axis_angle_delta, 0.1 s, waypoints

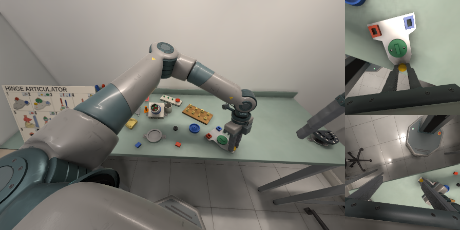R 438 -282 299, 0 0 -100, 0 100 0, 128. L 505 -123 34, -14 -22 -97, 84 -55 0, 26. Base. Head 25 47. Camera 124 33 564, 62 29 -73, 43 -90 0

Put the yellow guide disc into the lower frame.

right position: 0.1 0.0 0.0
left position: 0.0 0.0 -0.5; rotation: 0.81 -0.59 -0.02 0.6; gripper: 0.0
base: 0.0 0.0 0.0
head: -0.4 -0.1
